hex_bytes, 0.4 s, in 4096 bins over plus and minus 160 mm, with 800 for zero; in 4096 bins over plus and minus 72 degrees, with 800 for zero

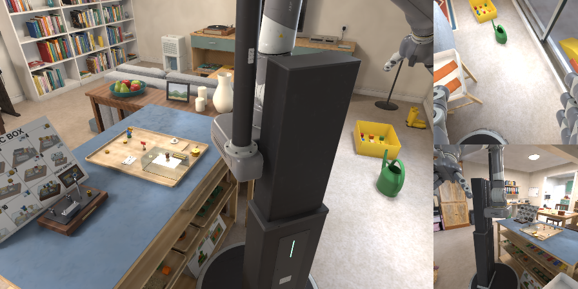R 661 302 907, 46 76 46, 68 3 -73, 152, tips 0 -92 176, 30 90 178, 0 90 178, -30 90 178. Base. Camera 1566, 0 54 84, 100 0 0

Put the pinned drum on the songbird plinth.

800800800800800800000800800800800800800800800800800800800855807919
